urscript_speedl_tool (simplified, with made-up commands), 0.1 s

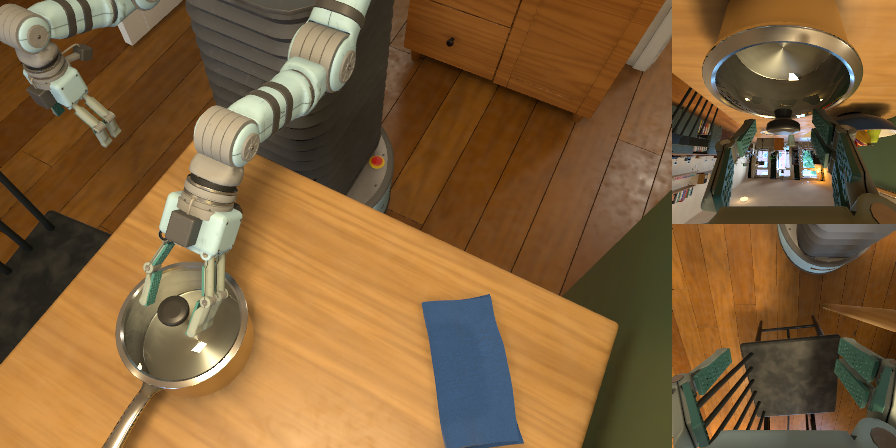R -489 789 653, 0 100 0, 87 0 -49, 120. L -213 642 232, -34 65 -68, 89 -1 -46, 70. Camera 1535, -1 88 48, 100 1 0

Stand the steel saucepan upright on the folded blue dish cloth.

right: speedl(in_tool([0.000, 0.000, 0.000, 0.00, 0.00, 0.00]), a=5)
right: rq_move(0)
left: speedl(in_tool([0.003, -0.001, -0.002, 0.00, 0.00, 0.00]), a=5)
left: rq_move(192)
